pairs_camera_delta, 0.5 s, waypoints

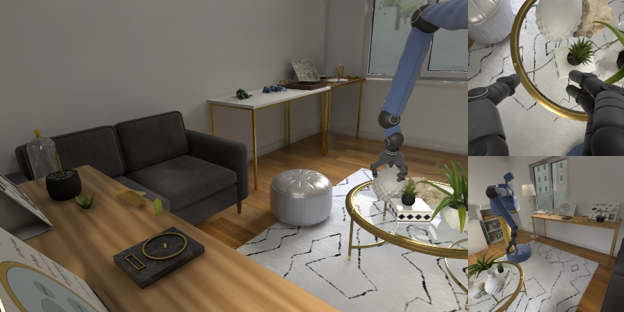R 779 99 1616, 23 67 71, 93 7 -37, 87, tips 0 -58 177, 15 51 178, -15 51 178. Base. Camera 1306, -5 -94 -33

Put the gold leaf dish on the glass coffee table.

position x=-135 y=-66 z=-8 rotation rx=-11.0 ry=-9.4 rz=-0.2 grip=-15 thumb thumb_x=+0 thumb_y=+12 thumb_z=-1 index index_x=+0 index_y=-7 index_z=-1 middle middle_x=+0 middle_y=-6 middle_z=-1 | base forward=+0 left=+0 turn_left=+0.0
